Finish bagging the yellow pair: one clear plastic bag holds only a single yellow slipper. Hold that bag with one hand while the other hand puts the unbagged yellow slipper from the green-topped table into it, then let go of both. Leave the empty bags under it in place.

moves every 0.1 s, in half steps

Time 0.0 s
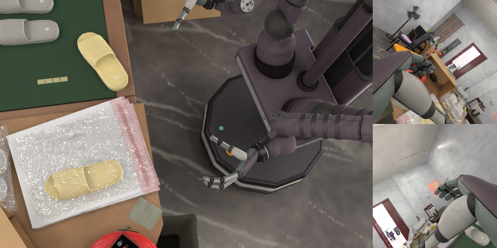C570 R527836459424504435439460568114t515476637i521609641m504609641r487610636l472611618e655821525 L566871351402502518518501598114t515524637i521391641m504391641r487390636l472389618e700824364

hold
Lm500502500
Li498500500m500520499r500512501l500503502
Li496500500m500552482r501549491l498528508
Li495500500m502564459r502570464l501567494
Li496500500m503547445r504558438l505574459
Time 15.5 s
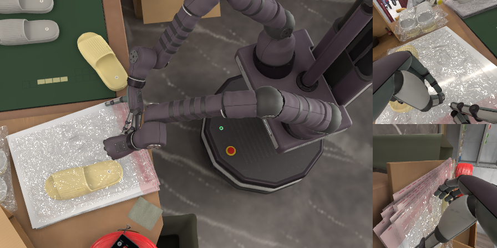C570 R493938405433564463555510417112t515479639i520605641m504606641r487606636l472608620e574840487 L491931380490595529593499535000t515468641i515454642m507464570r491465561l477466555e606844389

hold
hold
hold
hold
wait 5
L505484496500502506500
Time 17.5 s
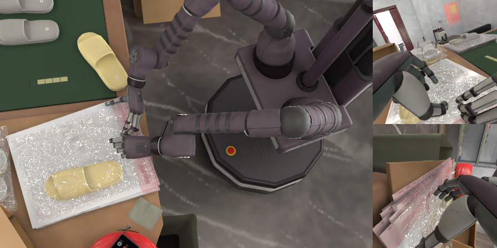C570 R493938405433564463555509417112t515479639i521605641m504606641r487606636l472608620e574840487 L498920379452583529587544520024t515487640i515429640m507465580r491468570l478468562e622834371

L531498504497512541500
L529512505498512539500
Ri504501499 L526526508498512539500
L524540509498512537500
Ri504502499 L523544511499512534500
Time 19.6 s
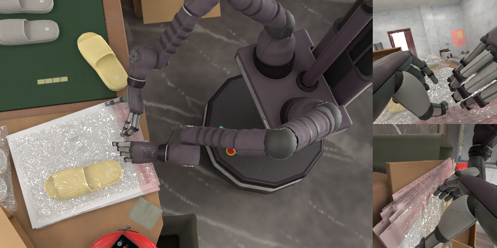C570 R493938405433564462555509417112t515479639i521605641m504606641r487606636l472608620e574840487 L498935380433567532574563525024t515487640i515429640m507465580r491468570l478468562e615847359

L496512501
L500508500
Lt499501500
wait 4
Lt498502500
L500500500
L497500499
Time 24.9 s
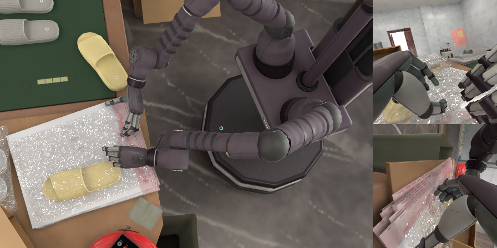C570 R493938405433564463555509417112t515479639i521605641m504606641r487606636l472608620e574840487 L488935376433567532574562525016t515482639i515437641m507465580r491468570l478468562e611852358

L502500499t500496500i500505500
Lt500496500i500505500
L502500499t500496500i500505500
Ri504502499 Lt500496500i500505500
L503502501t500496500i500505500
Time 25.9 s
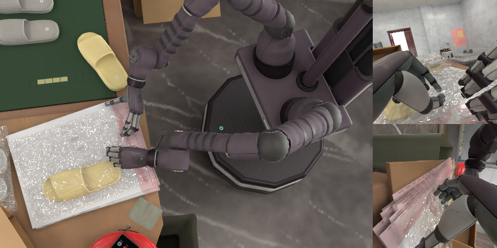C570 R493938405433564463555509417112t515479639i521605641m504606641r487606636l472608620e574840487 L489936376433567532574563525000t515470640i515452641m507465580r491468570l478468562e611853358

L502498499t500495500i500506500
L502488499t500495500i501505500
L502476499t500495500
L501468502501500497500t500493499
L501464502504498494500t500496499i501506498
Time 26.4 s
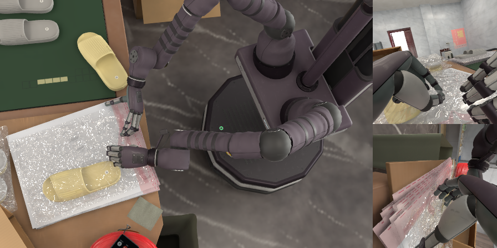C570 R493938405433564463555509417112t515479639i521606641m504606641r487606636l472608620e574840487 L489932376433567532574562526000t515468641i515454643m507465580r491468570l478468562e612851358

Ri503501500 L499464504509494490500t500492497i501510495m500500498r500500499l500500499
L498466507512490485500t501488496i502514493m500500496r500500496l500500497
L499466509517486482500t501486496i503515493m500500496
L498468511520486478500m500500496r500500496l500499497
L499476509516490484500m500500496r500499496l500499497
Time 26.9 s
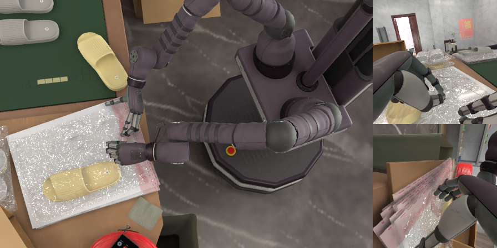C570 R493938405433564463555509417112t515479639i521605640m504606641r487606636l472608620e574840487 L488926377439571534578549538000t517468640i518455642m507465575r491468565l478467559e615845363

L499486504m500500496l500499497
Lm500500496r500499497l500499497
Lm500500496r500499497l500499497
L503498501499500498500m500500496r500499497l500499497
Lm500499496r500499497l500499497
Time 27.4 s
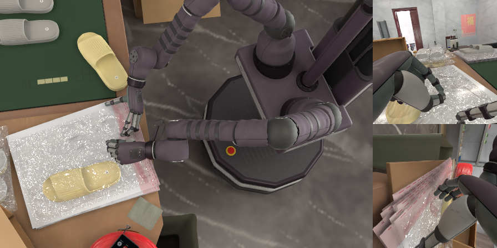C570 R493938405433564463555509417112t515479639i521605640m504606641r487606636l472608620e574840487 L488925378440572535579546540000t517468640i519455642m507464568r491466560l477466554e615843365

Lr500499498
Ri504501500 L502498499m500498498r500498498l499499499
hold
R503504501
R508494504
R513480508
R522458514
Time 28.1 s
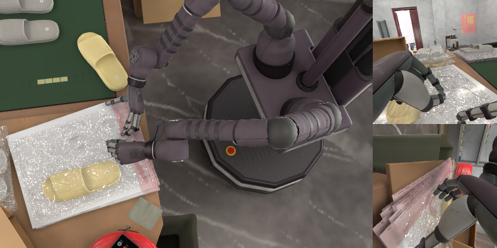C570 R493937405433564463555510417112t515479639i524606640m504606641r487606636l472608620e575839487 L488925378441572535579546540000t517468640i519455642m507462566r491464557l477465552e615843365

R527440516501502502500i500501500
R524436521501510502500i497500500
R521444525500518500500i497499500
R514456529498528501500
R507468533498538501500i499499500
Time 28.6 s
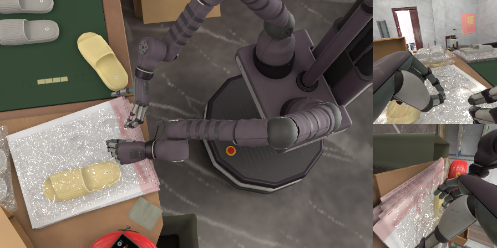C570 R497926410429564469547510413112t515479639i522606640m504606641r487606636l472608620e584831492 L489925378441572535579546540000t517468640i519455642m507462566r491464557l477465552e615843365

R503476535498544501500
R504480537498546501500
R504484537498546501500
R504484537498546501500
R500486536498548501500
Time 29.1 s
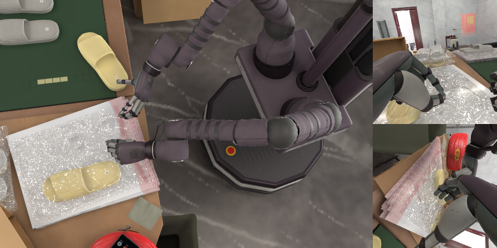C570 R497922419423563492517508402112t515479639i521605640m504606641r487606636l472608620e594824487 L488925378441572535579546540000t517468640i519455642m507462566r491464557l477465552e615843365

R497486535498548501500
R493488534498548501500
R491488535499548503500
R491492535499548503500
R488494534499546503500
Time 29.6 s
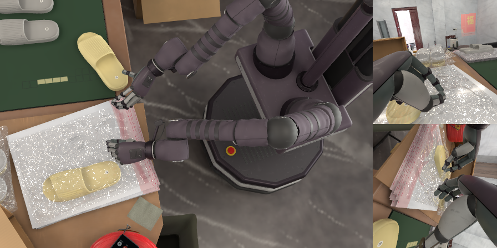C570 R496920428425564517483506402112t515479639i521605640m504606641r487606636l472608620e605821468 L488925378441572535579546540000t517468640i519455642m507462566r491464557l477465552e615843365

R491494524499534503500 Le494496519
Le489492536
Le486488551
Le483490556
Le483492561
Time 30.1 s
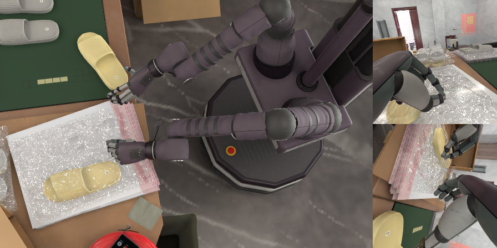C570 R495920432428563527468505405112t515479639i521605640m504606641r487606636l472608620e610823457 L489925378441572535580546540000t517468640i519455642m507462566r491463557l477465552e613841372

Le481494561
Le481496563
Le480500566
Le482504570
R499500504500506500500 L501494502502498499500e484504565
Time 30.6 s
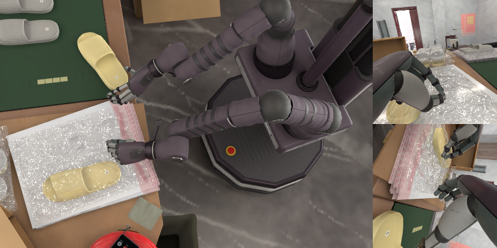C570 R495920432428563528468505405112t515479639i521605640m504606641r487606636l472608620e610823457 L489925378441572535580546540000t517468640i519455642m507462566r491463557l477465552e610840386

R494502515498520501500 L499482503511492490500e498494543
R489506525498532501500 L497472503519486481500
R487510530498542501500 L496466501524480473500
R484512533499546503500 L495464504526480470500
R482514534497546503500 L496464506528480469500
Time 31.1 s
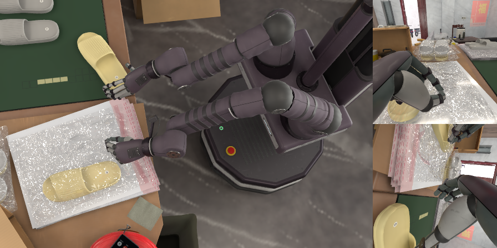C570 R493922437436564542448504415112t515479639i521605640m504606641r487606636l472608620e615831440 L488921378447575540580529553000t517468640i519455642m507462566r491463557l477465552e612837391

R483514536497546503500 L495462504528480469500
R483516536496546501500 L497464503526480470500
R482514534498544501500 L497466503523482473500
R486512526498538501500 L499476503515490482500
R489508518499528503500
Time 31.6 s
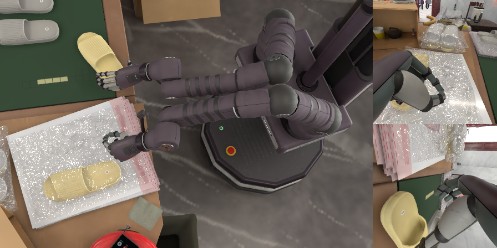C570 R490926445452565559423502436112t515479639i521605640m504606641r487606636l472608620e618853418 L487914380457577547575502566000t517468640i519455642m507462566r491463557l477465552e614835387

R495506510
R498502507
L501498504500500500500
hold
L501498502
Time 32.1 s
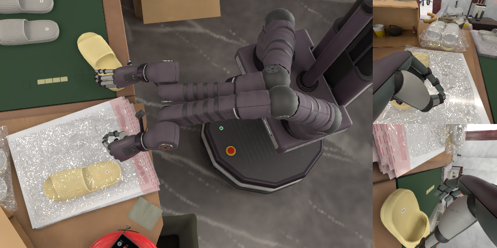C570 R489926447456564562419501441112t515479639i521605640m504606641r487606636l472608620e618859414 L487914380458577548575500566000t517468640i519455642m507462566r491463557l477465552e614835386

hold
hold
L503498501
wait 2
R496524514
R492550526
R490564533
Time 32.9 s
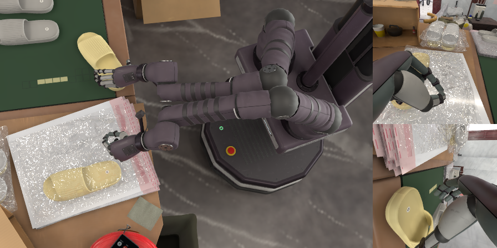C570 R488932449456564562419501441112t515479639i521605640m504606641r487606636l472608620e616860414 L487914379458577548575500566000t517468640i519455642m507462566r491463557l477465552e615835386

R488562527
R490552520499500503500
R493546515
R497538510
R500530506500500500500
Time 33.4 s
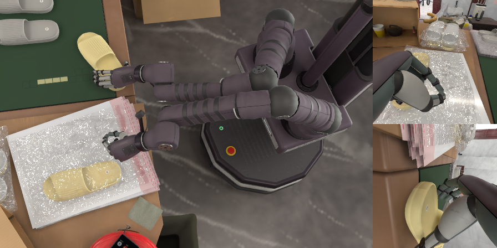C570 R486942453455564562419500442112t515479639i521605640m504606641r487606636l472608620e609863415 L487914379458577548575500566000t517468640i519455642m507462566r491463557l477465552e615835386

R501518502
hold
hold
hold
Rt500507501i500495500m500495500r500495500l501495501
Rt500508501l501493501
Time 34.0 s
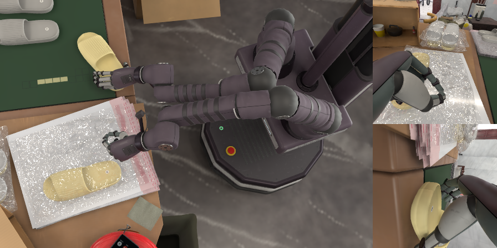C570 R486944453455564562419500442104t515483639i521602640m504603640r488603636l473604621e608864415 L487914379458577548575500566000t517468640i519455642m507462566r491463557l477465552e615835386

Rt500507501i500495500m500495500r500495500
Rt500506500i500494500m500495500r500495500l500496500
Rt500505500m500495500r500495500l500496500
Rt500504500i500494500m500495500r500495500l500496500
Rt500505500i500494500m500495500r500495500l500496500
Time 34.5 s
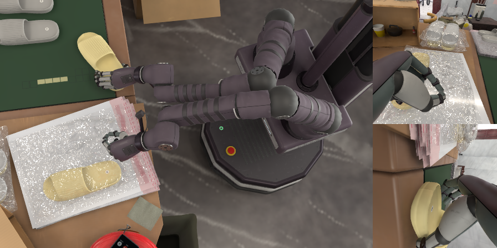C570 R486944453455564562419500442089t515491640i521595640m504596641r488595636l473596621e608864415 L487914379458577548575500566000t517468640i519455642m507462566r491463557l477465552e615835386

Rt500499500i500499500m500495500r500495500l500496500
Rt500507501i500496500m500498500r500495500
Rt500522501i500488500m500495499
Rt501537499i499481499m500492499
Rt501538499i499479499m500490499
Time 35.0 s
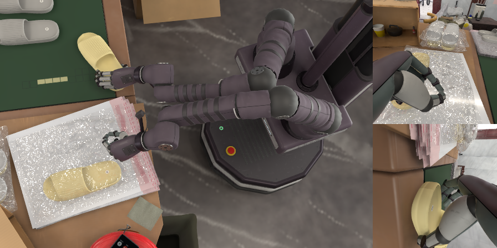C570 R486944453455564562419500442082t515497640i521593640m504594640r488590636l473593621e608864415 L487914379458577548575500566000t517468640i519455642m507462566r491463557l477465552e615835386

Rt501537497i499476498m500487498r500498500l500497500
Ri499475498m500485499r500497500l500496500
Ri499475497m500485498r500497500
Rt502532496i499476497r500497500l500498500
hold
Rt502534495i500475497m500485498r500495500l500495500
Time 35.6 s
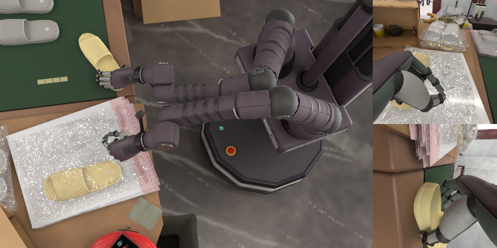C570 R486944453455564562419500442067t515505640i520587640m504588640r488585636l473588621e608864415 L487914379458577548575500566000t517468640i519455642m507462566r491463557l477465552e615835386

hold
R501490502t502533494i499475496m500486498r500495500l499495500
R501480502
R501460502
R502442499
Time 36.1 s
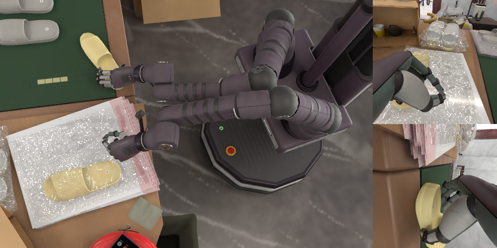C570 R486942453455564562419500442060t516508640i520584640m504584640r488580636l472582621e609863415 L487914379458577548575500566000t517468640i519455642m507462566r491463557l477465552e615835386

R504424501500494500500
R505410502500488500500
R508406504500478500500
R510412505501470502500t500529495
R513428506500464500500
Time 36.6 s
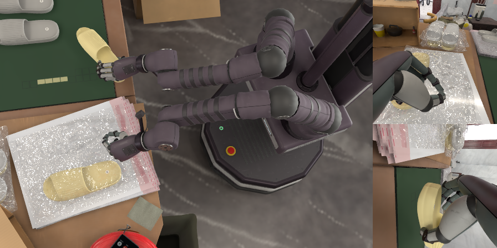C570 R487924453449564557426500433059t516510640i520583640m504584640r488579636l472582621e612844427 L487914379458577548575500566000t517468640i519455642m507462566r491463557l477465552e615835386

R516450509500460500500
R518466509500456500500e477394673
R520476508500454500500e472412683
R519476506500452500500e472432685
R523478505498452501500
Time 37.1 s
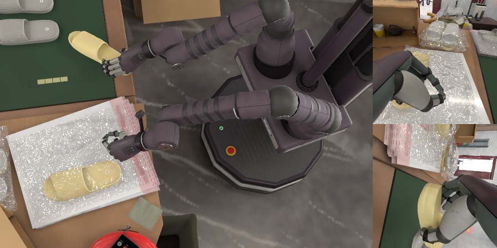C570 R489917454434565538451501413059t515509640i520583640m504584640r488579636l472582621e608822462 L487914380458577548575500566000t517468640i519455642m507462566r491463557l477465552e615836386

R527480504498452501500
R528480503498454501500
R531480504498454501500
R533482504498456501500
R535482503500456500500
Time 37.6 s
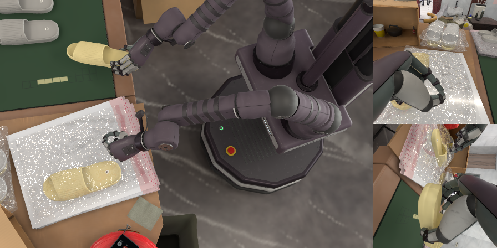C570 R494914453425565513483500401059t515509640i520583640m504584640r488579636l472582621e606818496 L487914380458577548575500566000t517468640i519455642m507462566r491463557l477465552e615836386

R536484500500458500500
R537486498500460500500
R541490497499458498500
R546494497499456496500
R555496500499456496500
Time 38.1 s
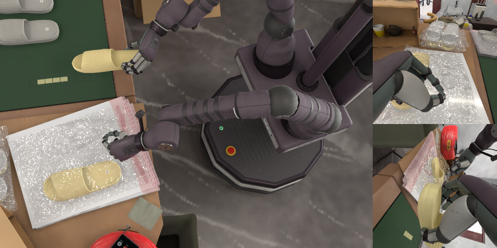C570 R501910452424564490514501401059t515509640i520583640m504584640r488579636l472582621e609819511 L487914380458577548575500566000t517468640i519455642m507462566r491463557l477465552e614836386

R564496501500456494500
R577494503502458493500
R591490507503460490500t500529495i500478497
R609488509503462490500
R618486511503466490500
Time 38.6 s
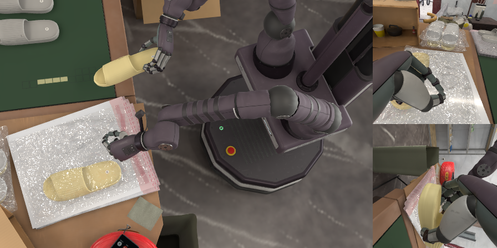C570 R519908451433567468543501410059t514510640i521583641m504584640r488579636l472582621e617819517 L487914380458577548575500566000t517468640i519455642m507462566r491463557l477465552e614836386

R609488509503472490500
R587490508503478490500t502532493i498474495m501488498r500496500l500496500
R556496504502486493500
hold
hold
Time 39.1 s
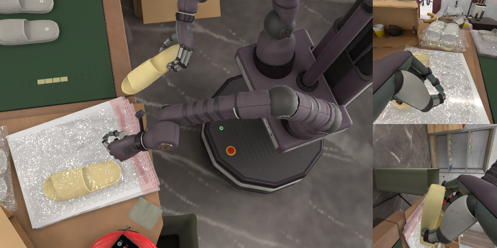C570 R536906452441570460557501418057t514510640i522583641m504581640r488576636l472579621e626818521 L487914380458577548575500566000t517468640i519455642m507462566r491463557l477465552e614836386

hold
hold
hold
Rt503532493m501489498
hold
R502496499
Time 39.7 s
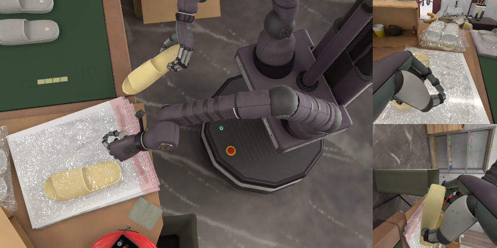C570 R536907452442571460557500418057t514510640i522583641m504581641r488576636l472578621e626818521 L487914380458577548575500566000t517468640i519455642m507462566r491463557l477465552e614836386

R501496497
hold
Rt504532493
hold
hold
R513504481499496503500
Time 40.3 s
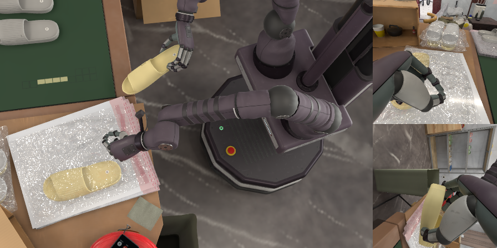C570 R536906452442571460557500418057t515510639i522583641m504581641r488576636l472578621e626818521 L487914380458577548575500566000t517468640i519455642m507462566r491463557l477465552e614836386

R524510458499492503500
R538518426498486505500
R548522405498482507500
R545530396498484505500
R534534395498488505500
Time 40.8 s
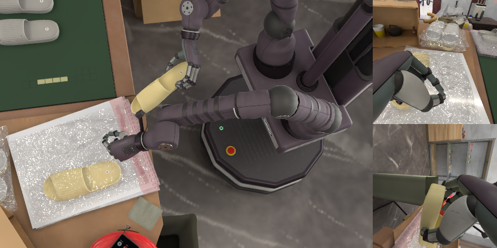C570 R543911434444568453565501424057t516510639i522583641m504581641r488576636l472578621e622818518 L487914380458577548575500566000t517468640i519455642m507462566r491463557l477465552e614836386

R515540402498496505500
R498542408498504505500
R481544413496512506500
R469546415494518508500
R460546421493524511500
